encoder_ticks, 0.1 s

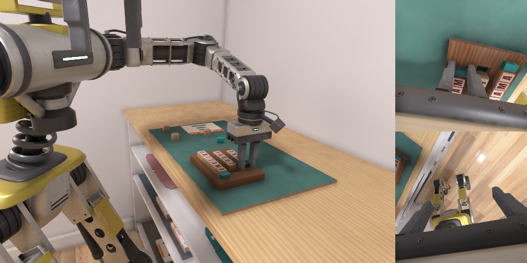R joints 150 44 -108 113 -42 98 -115, 301 -163 361, 0 0 -100, 0 -100 0, 110. L joints 92 41 -106 96 -90 75 4, 467 187 43, 1 0 -100, -78 -63 -1, 23. Torso joints 369. Base. Camera 499 -483 365, -24 91 -33, 97 26 2
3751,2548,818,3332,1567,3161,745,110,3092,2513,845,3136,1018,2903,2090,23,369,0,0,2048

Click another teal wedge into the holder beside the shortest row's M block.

3750,2548,818,3332,1567,3161,744,110,3088,2510,844,3131,1020,2903,2087,0,369,0,0,2048
